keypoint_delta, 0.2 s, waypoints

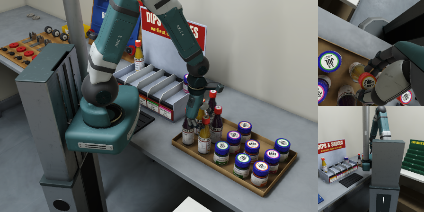R 152 797 1016, 52 80 30, -69 60 -40, 36, tips 15 21 125, 24 72 126, 7 73 125. Base. Camera 963, -2 58 81, 100 3 0

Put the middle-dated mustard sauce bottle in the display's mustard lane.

R500500500488510493512490507t500504500i500495500m500498500
